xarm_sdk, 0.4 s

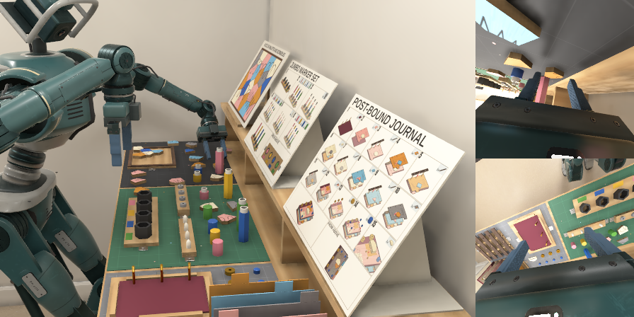R 311 -332 290, 1 0 -100, 0 100 0, 110. L 507 432 36, 22 -68 -70, 95 32 -1, 53. Base. Camera 550 -1457 652, 2 95 -31, 100 -1 2
right.set_servo_cartesian([310.8, -331.6, 289.6, -179.8, 0.6, 180.0])
right.set_gripper_position(850)
left.set_servo_cartesian([506.5, 431.6, 36.0, -179.3, 45.7, 109.2])
left.set_gripper_position(412)
base.move(0.0, 0.0, 0.0)

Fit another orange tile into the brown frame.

right.set_servo_cartesian([310.6, -331.5, 289.8, -179.8, 0.6, 180.0])
left.set_servo_cartesian([510.5, 416.6, 27.9, -180.0, 45.8, 108.7])
base.move(0.0, 0.1, 0.0)
